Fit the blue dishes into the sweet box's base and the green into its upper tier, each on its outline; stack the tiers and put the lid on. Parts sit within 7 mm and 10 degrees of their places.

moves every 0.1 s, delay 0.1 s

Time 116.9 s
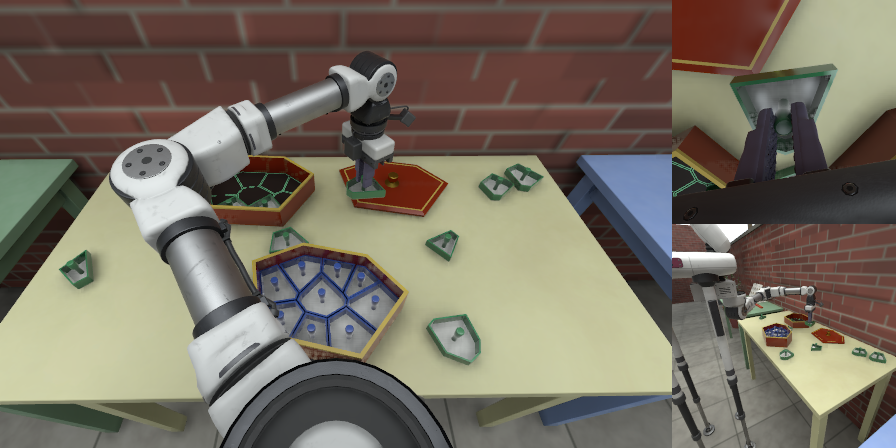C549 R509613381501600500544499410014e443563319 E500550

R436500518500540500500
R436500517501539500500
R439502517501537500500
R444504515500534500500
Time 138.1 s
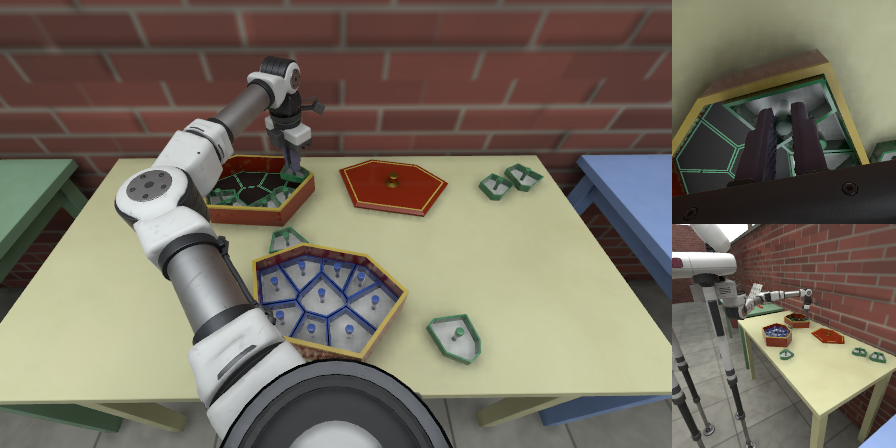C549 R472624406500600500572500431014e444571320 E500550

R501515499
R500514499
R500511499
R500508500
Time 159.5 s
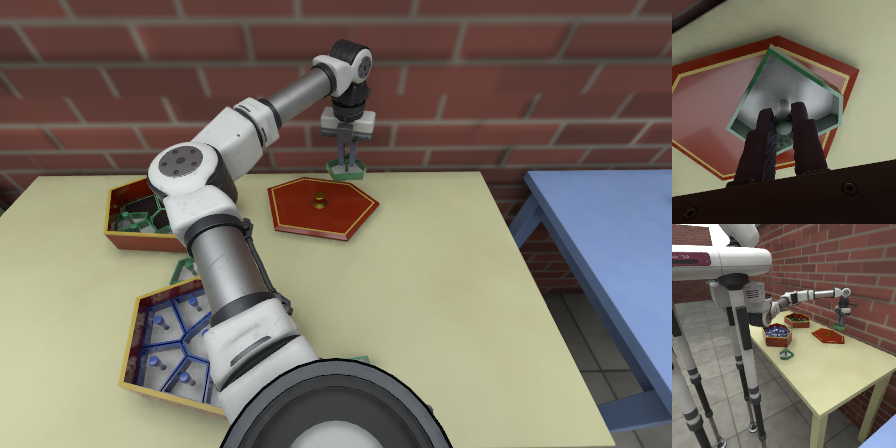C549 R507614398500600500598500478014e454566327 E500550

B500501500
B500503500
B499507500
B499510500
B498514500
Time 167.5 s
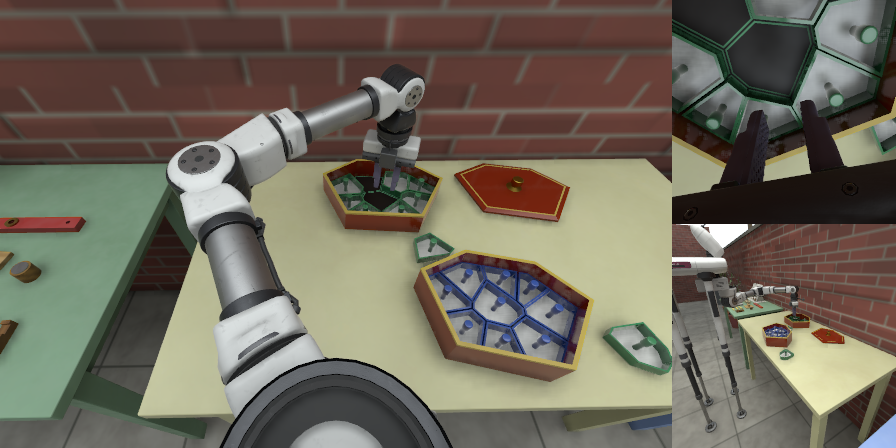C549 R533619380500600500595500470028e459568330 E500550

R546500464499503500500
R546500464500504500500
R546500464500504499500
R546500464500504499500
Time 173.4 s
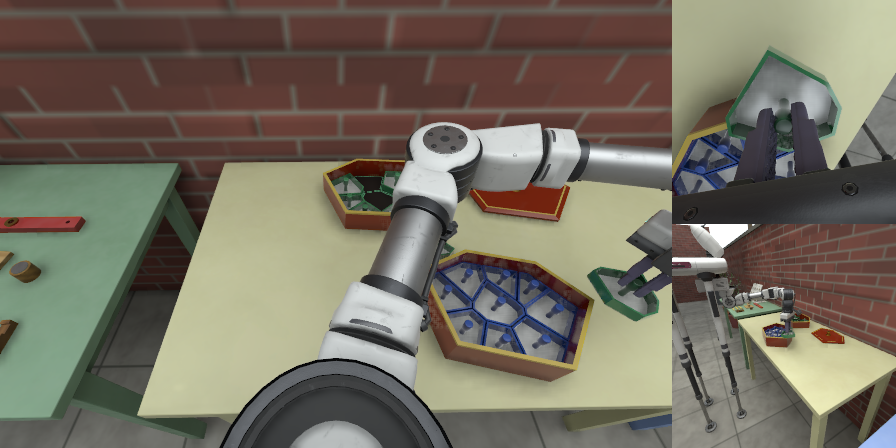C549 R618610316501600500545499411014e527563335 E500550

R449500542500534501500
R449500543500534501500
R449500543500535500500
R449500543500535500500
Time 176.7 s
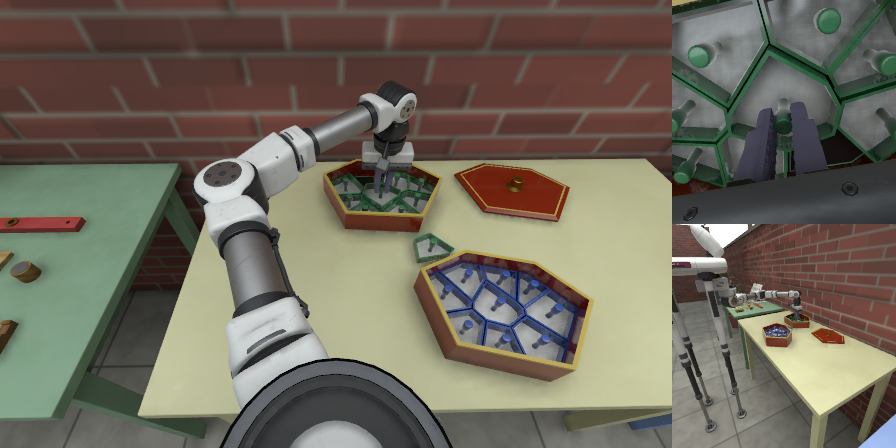C549 R529631391500600500400500504014e462577331 E500550

hold
R500501500
hold
hold
hold
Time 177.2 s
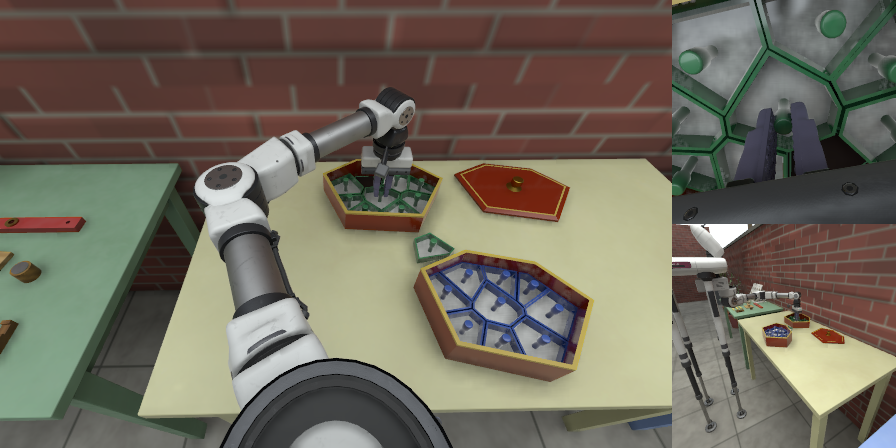C549 R529633391500600500400500504014e462578331 E500550

R500500500501501500514
R500501500
R500500500500500500500
R500498500
R500488500
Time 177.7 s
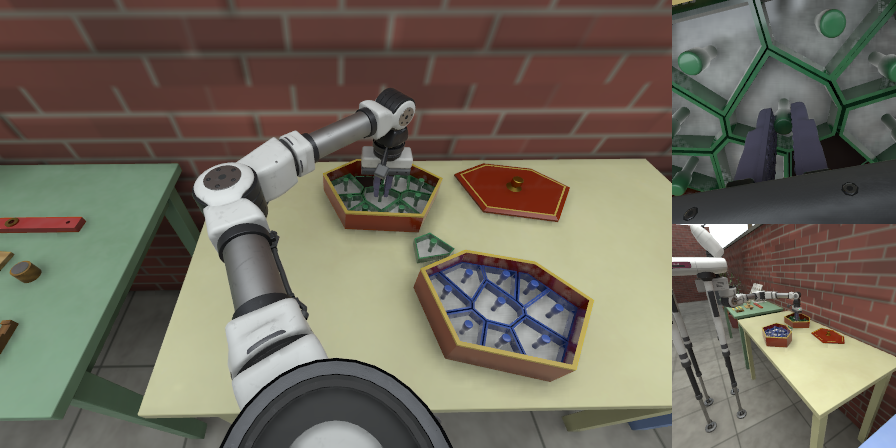C549 R529633391500600500400500504026e462578331 E500550

R501478499
R504471494500501500500
R509473487500503500500e499492500
R517482475500505500500e498497499
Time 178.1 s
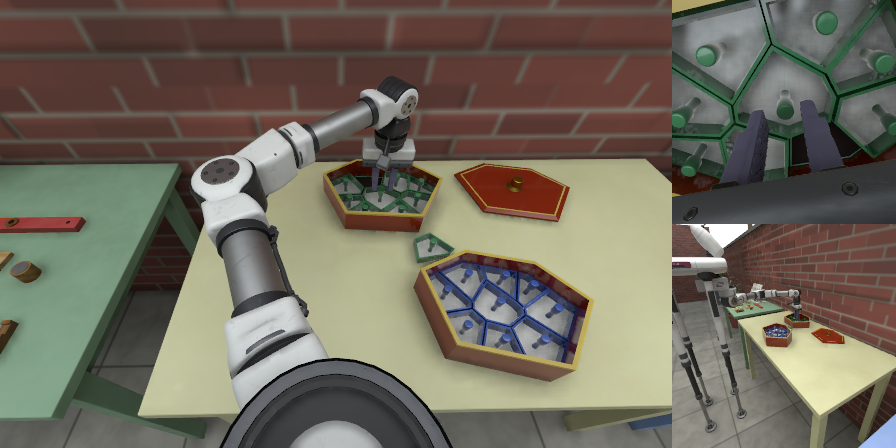C549 R530624390500600500400500505028e462573331 E500550

R524494463500507500500e497500498
R530500454500509500500e500500500
R532500452500510500500e504501502
R533499451499510500500
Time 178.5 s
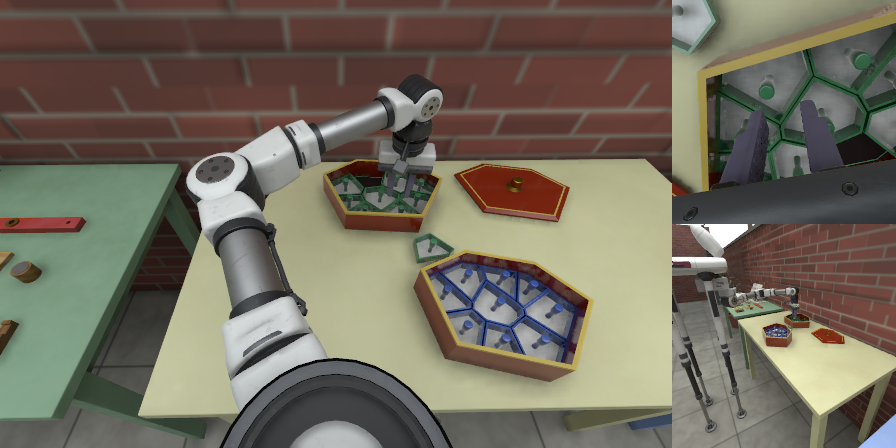C549 R540621375500600501401500515028e462573331 E500550

R532501452499509500500
R528507457499508500500
R523514466500507500500
R514517479
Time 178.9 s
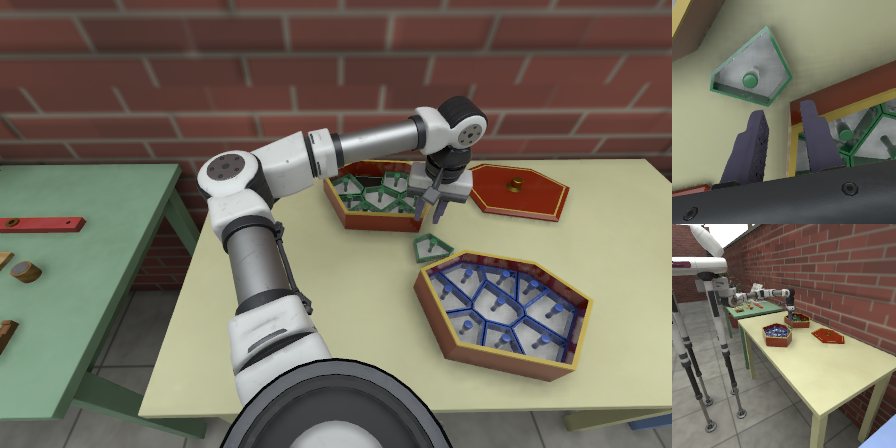C549 R552623357500600500404499527028e466575333 E500550

R506516491499502499500
R501511498
R500505500
hold
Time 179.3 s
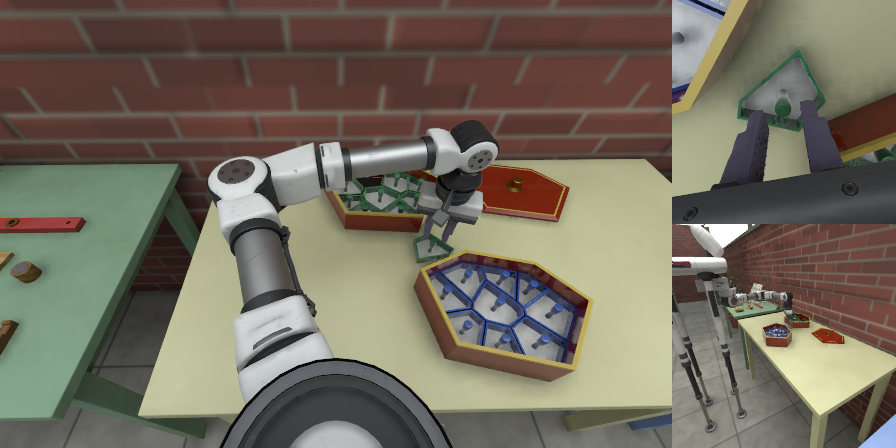C549 R554629353500600500405500530028e467577333 E500550

hold
R501502500
R501505501
R501512502
R501518502
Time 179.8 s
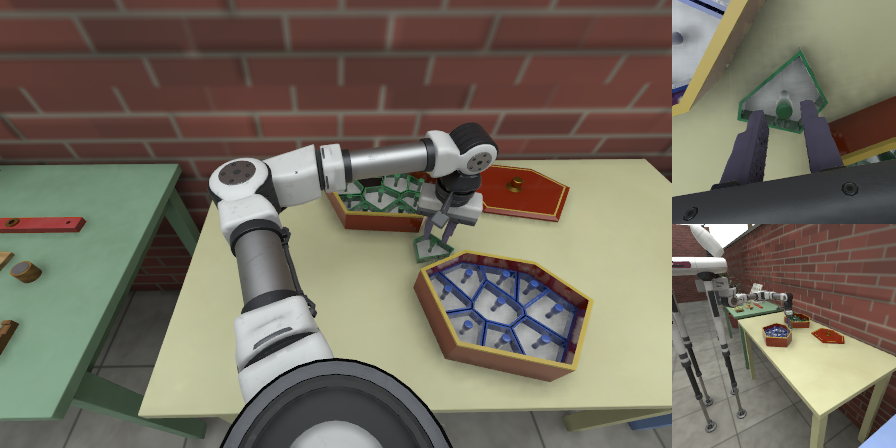C549 R555630353500600500405500530028e467578333 E500550

R501518501
R501513501501500500472
R500507500
R500503500
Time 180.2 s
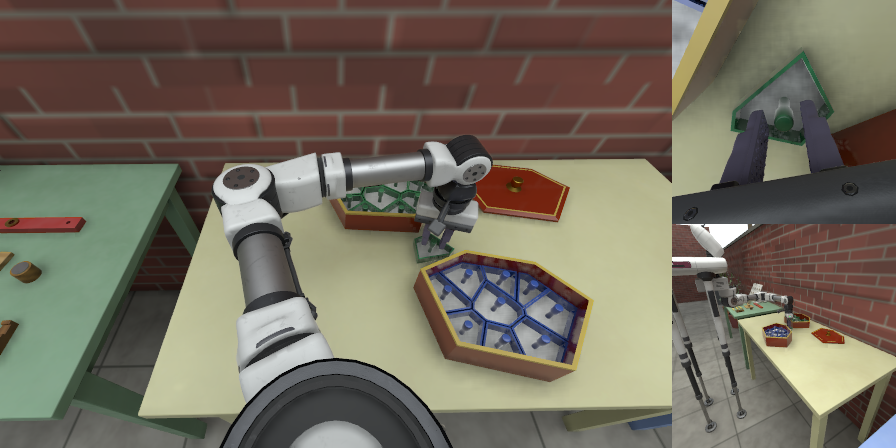C549 R555636354500600500405500530028e467581333 E500550

hold
hold
hold
hold
hold
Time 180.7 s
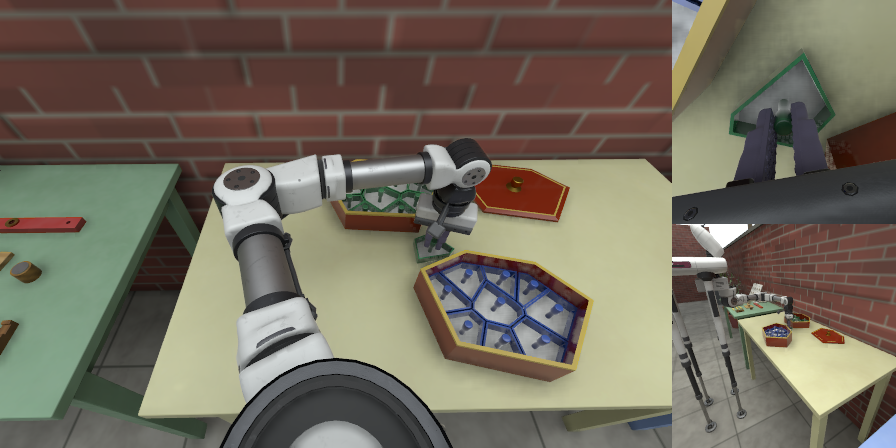C549 R555637354500600501405500530014e467581333 E500550

R500491500
R500479500
R500461500e503482502
R500450500e503478502
R498451503499496500500
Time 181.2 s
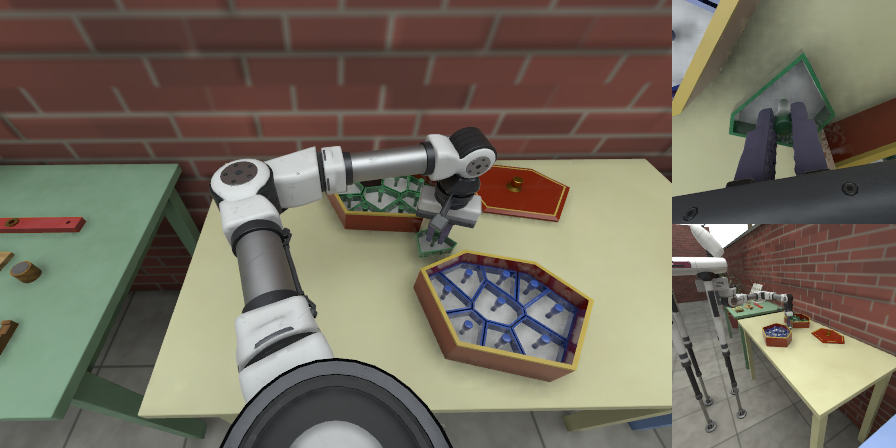C549 R555625354500600501405500530014e468574334 E500550

R496461507499490500500
R492480513500481501500
R490492519500473501500
R487499522500467500500
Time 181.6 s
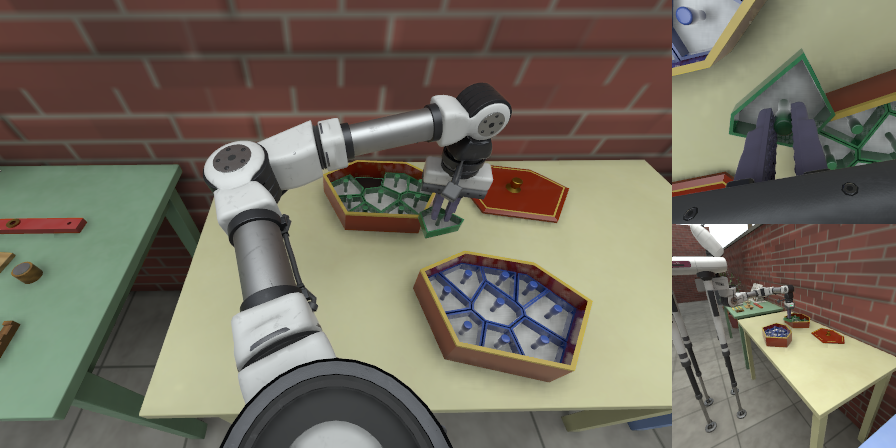C549 R553614357500600500401500512014e467569333 E500550

R486500523500465500500
R486500524501464500500
R486500525500463500500
R486500525500463500500
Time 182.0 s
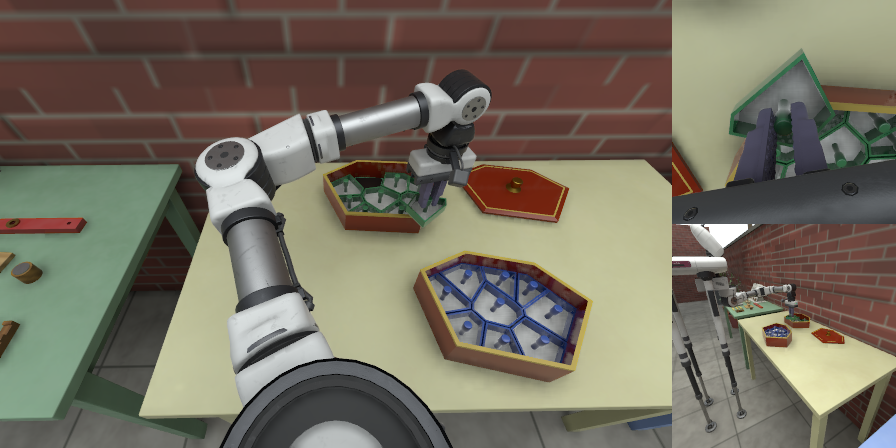C549 R548614366500600500407500464014e465568333 E500550

R486500524500464500500
R486500524501464500500e498501499
R486500524501464500500
R486500524500463500500
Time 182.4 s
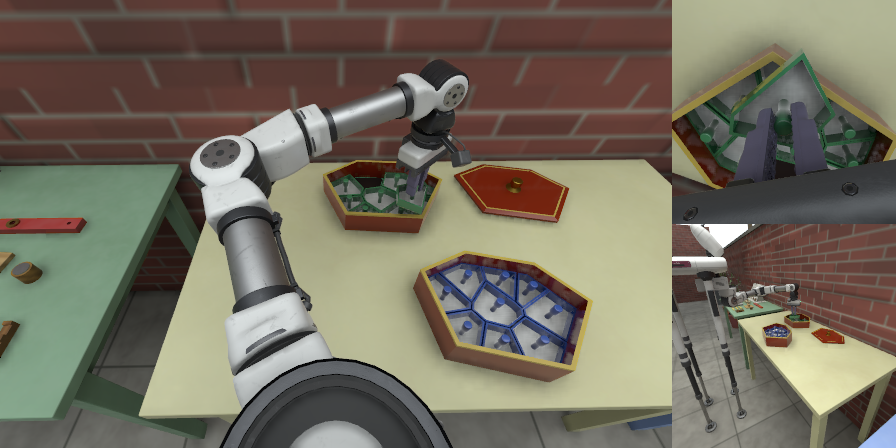C549 R542613376500600500436500423014e464567332 E500550

R486499524500463500500
R486500524500464500500
R486500524500464501500
R486500525500464501500
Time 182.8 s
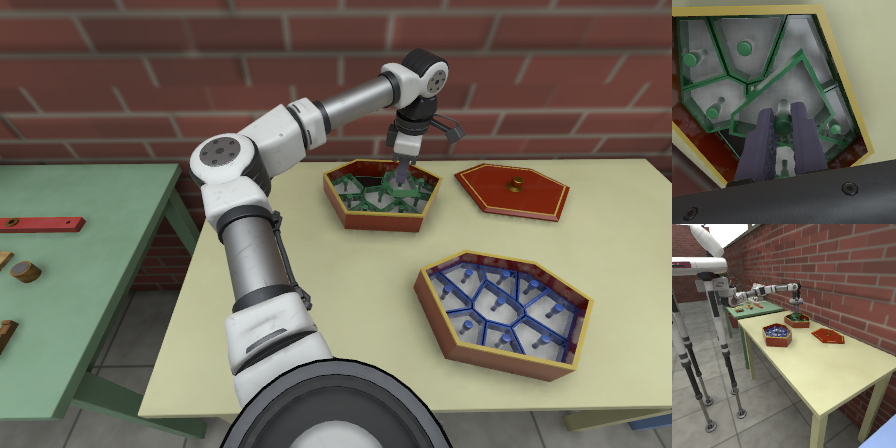C549 R536613386500600500482500402014e465566332 E500550

R486499525500464500500
R486499524501464500500
R486500524501463500500
R487500524500463501500
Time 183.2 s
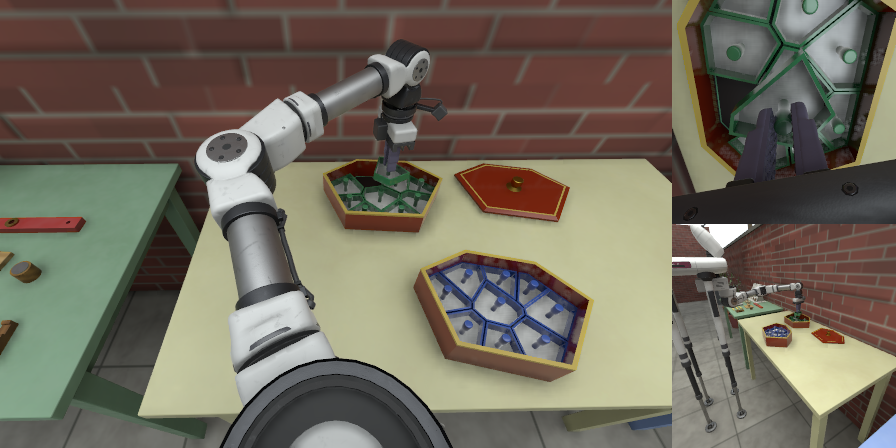C549 R531613395500600500526500404014e467565333 E500550

R486501524500464500500
R487502523500466500500
R487505521501468500500
R491506516501476500500
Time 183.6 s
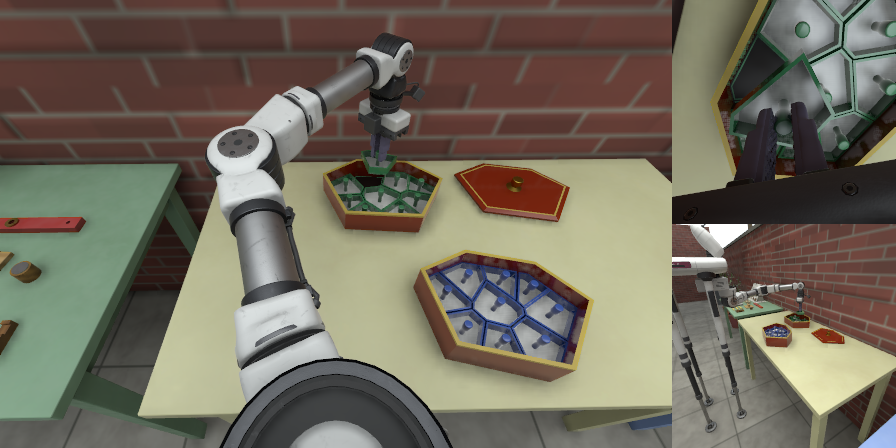C549 R525613406500600499574499432014e472565335 E500550

R494506510500485500500
R498503505500493500500
hold
hold
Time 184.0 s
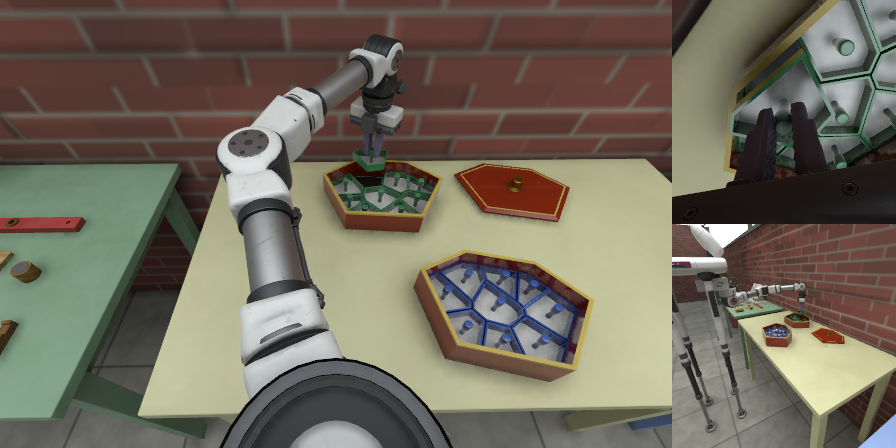C549 R523615409500600500585499448014e473566335 E500550

hold
R500505499
R500511498
R499516499
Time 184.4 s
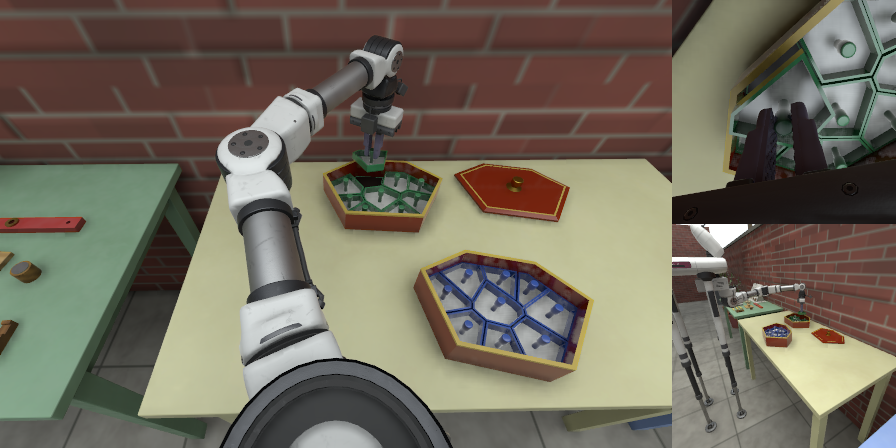C549 R523617409500600500585500448014e473566335 E500550

R500516501
R500517502
R500518501
R500518501
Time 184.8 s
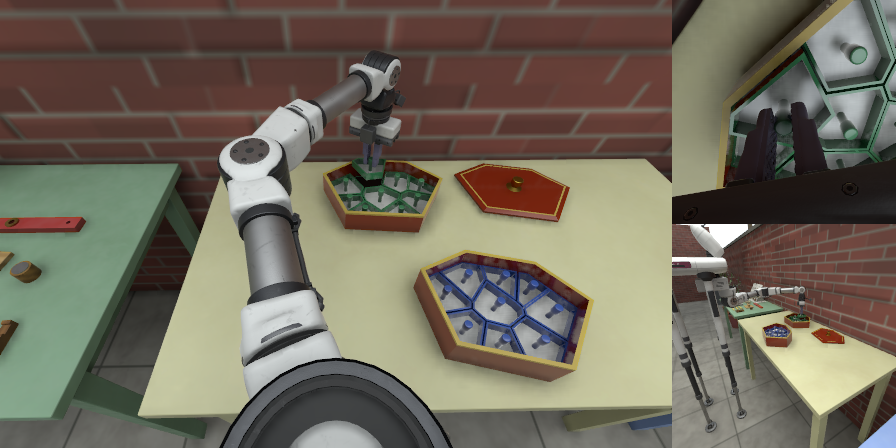C549 R523624409500600500585500448014e472570335 E500550

R500517500
R500515500
R500514499
R500511500
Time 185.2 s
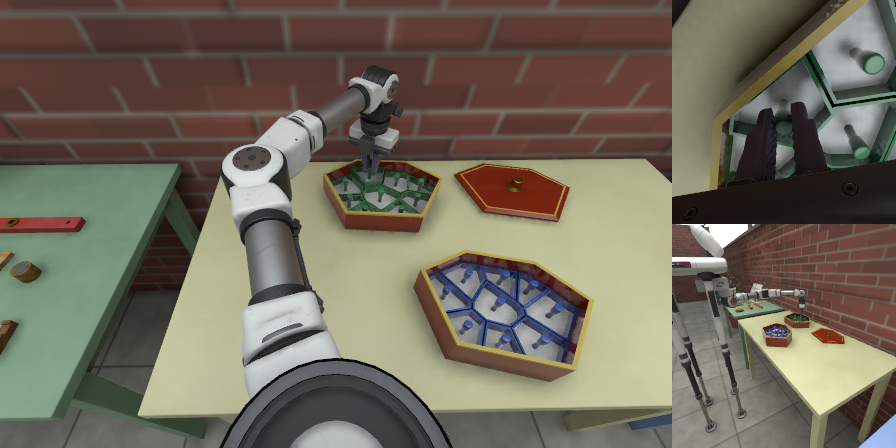C549 R523631409500600500585500448014e472573335 E500550

R500508500
R500504500
hold
hold
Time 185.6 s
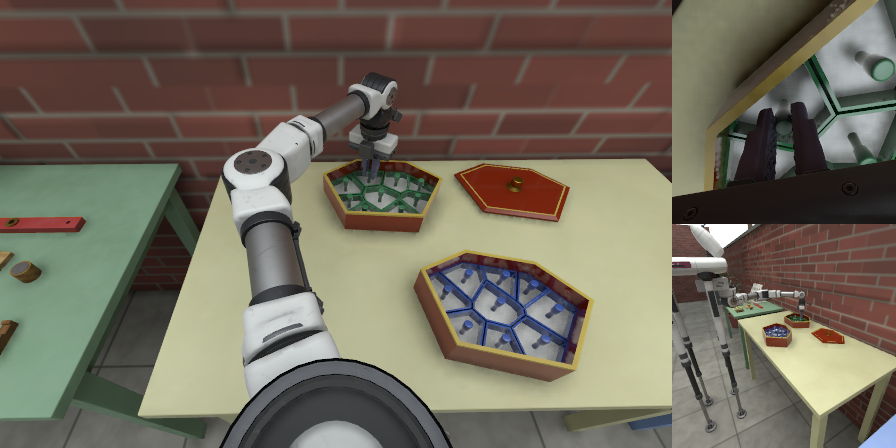C549 R523633409500600500585500448014e472574335 E500550

hold
R500501500500500500514
hold
R500500500
R500498500500500500508
R500488500
R500477499500501500500e500491500
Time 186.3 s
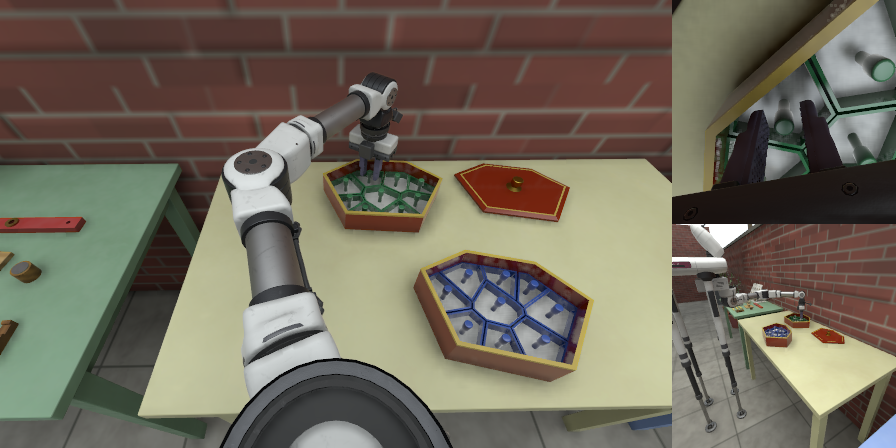C549 R523633409500600500585500448028e472574335 E500550

R501471495500504501500e497490498
R503472488500509501500e493489497
R505481476501518501500
R506493465501527502500
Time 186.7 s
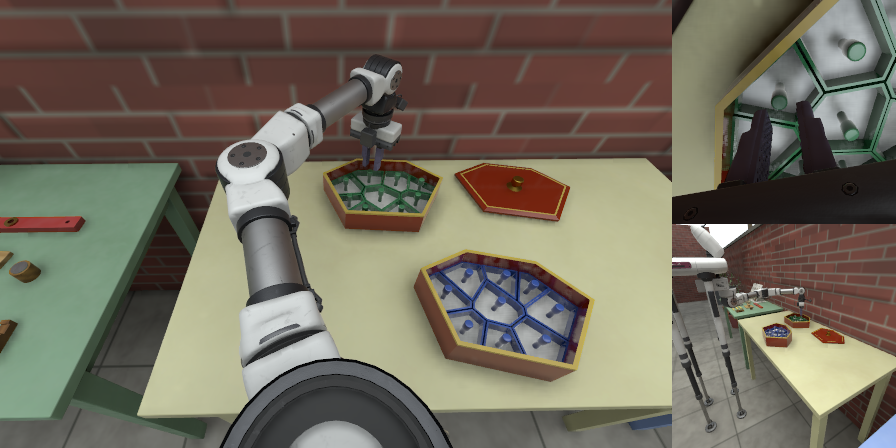C549 R524622406499600501581501441022e469569334 E500550

R508499458502533502500
R510500456502535502500
R510500454503536501500
R510501454503536501500
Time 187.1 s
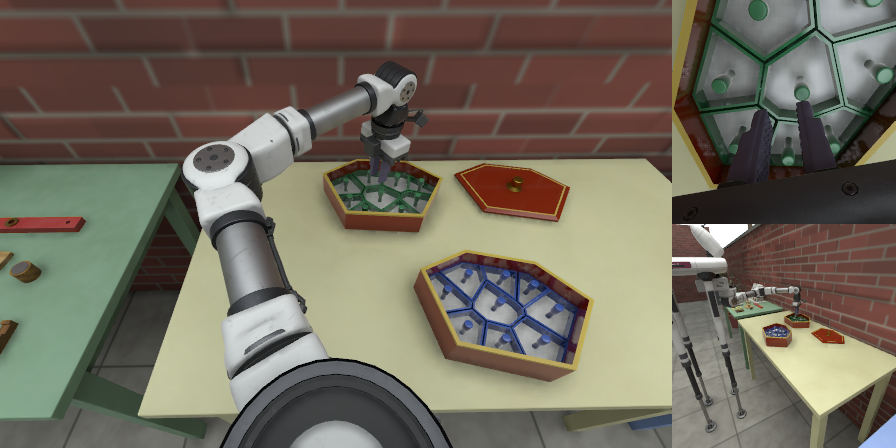C549 R527621390497600505547506412022e458568329 E500550

R510502455503535501500
R510503459502532501500
R507504470501524500500
R505504481501515500500
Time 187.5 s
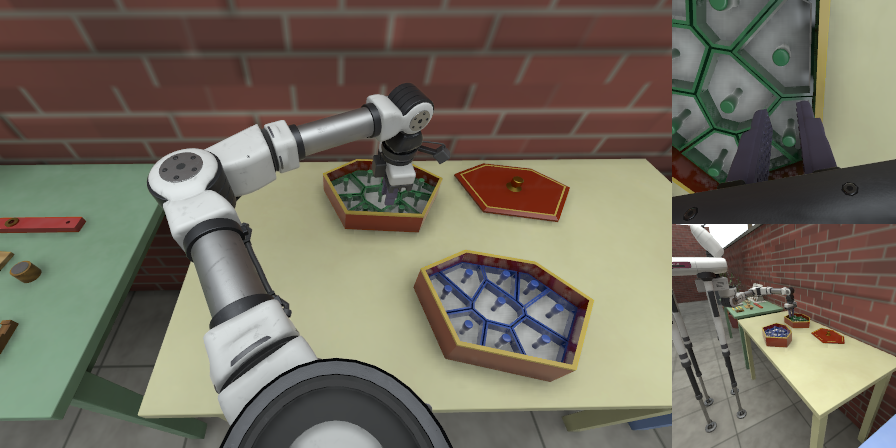C549 R530622374499599510507510401022e452568326 E500550

R503503491500507499500
hold
hold
hold
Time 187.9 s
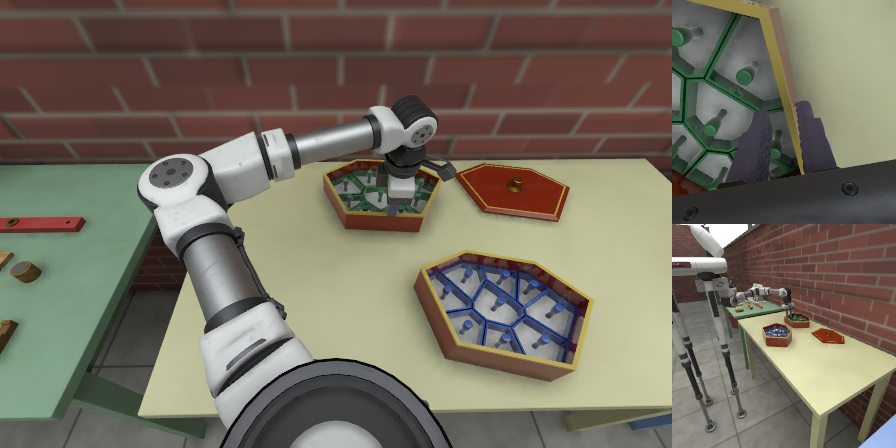C549 R532623369501599511493511401022e450569325 E500550

R500502500
R500506500
R500513500
R500518500
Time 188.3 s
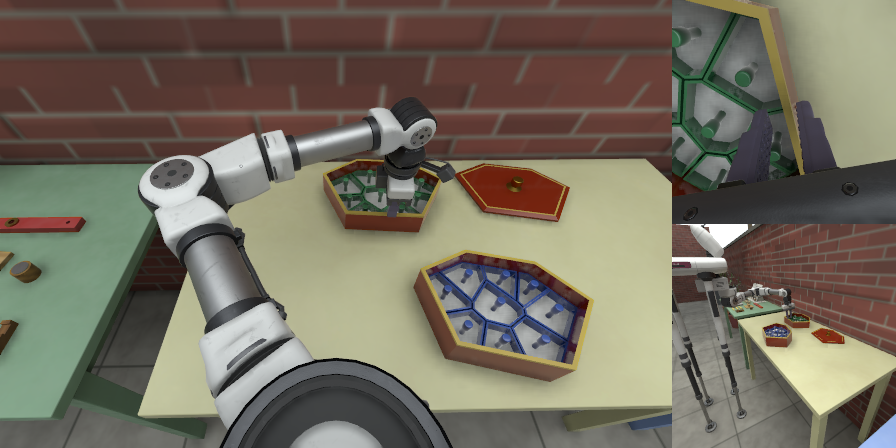C549 R532625369501599510493510401022e450570325 E500550

R501521500
R501521501
R500522501
R500520500
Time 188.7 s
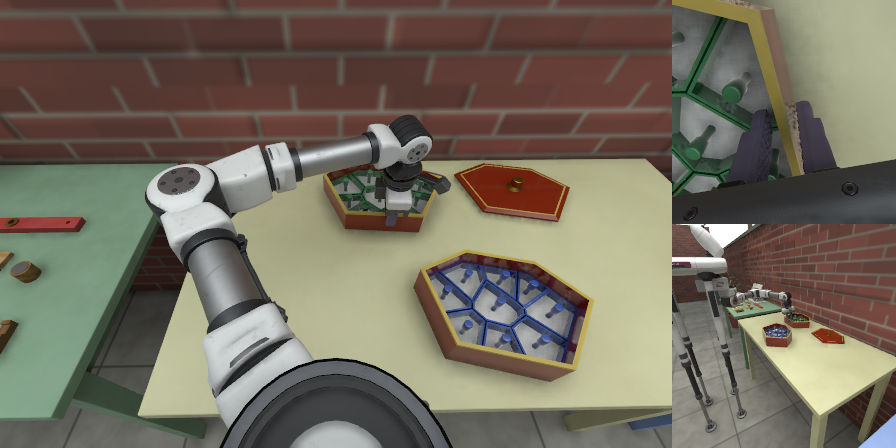C549 R532634370501599510493510401022e450574325 E500550

R500515500e500510500
R500509500500500500478e501509500
R500505500
hold
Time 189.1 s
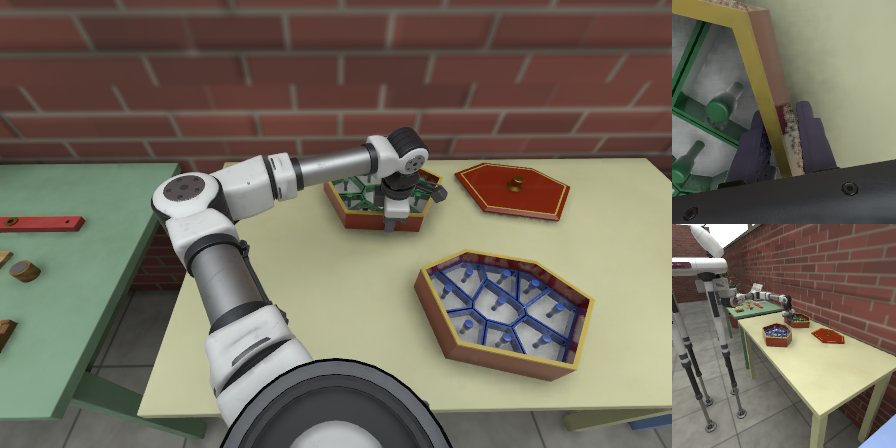C549 R532639370501599510493510401017e450579325 E500550

hold
hold
hold
hold
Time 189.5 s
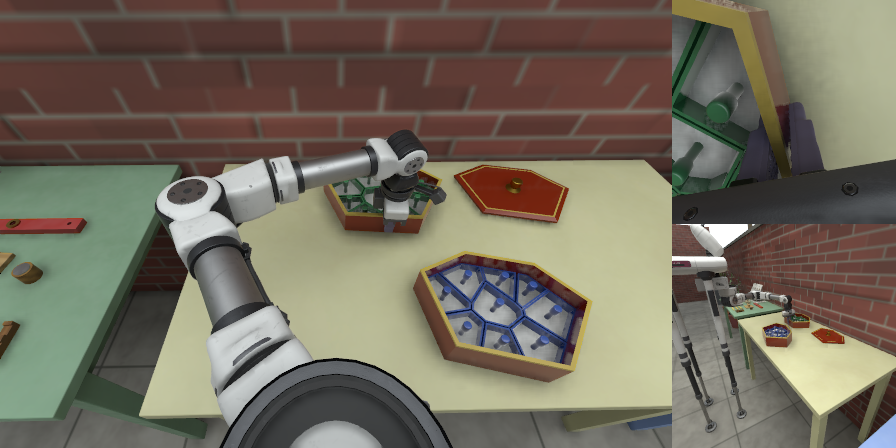C549 R532639369501600508493508401011e451579325 E500550

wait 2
R500499500
R500497500
R500493500
R500489500
R500484501
R500480502
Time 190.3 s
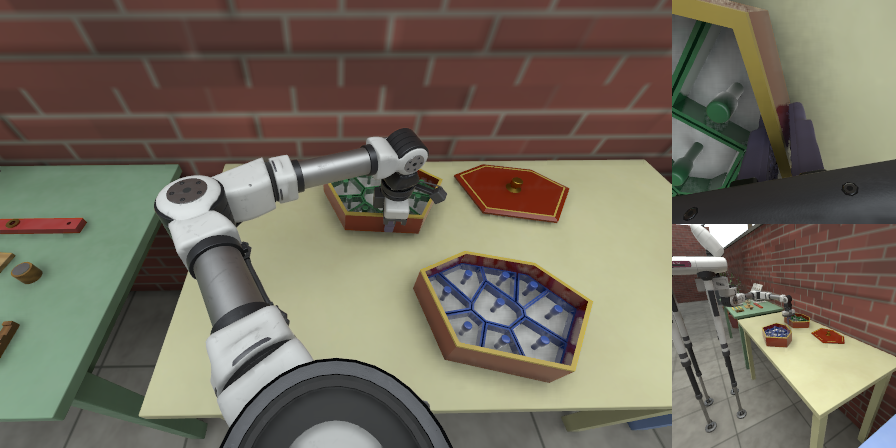C549 R532638369501600507493507400011e451578325 E500550

R500476502506500501500
R500476501
R500479501
R500484501
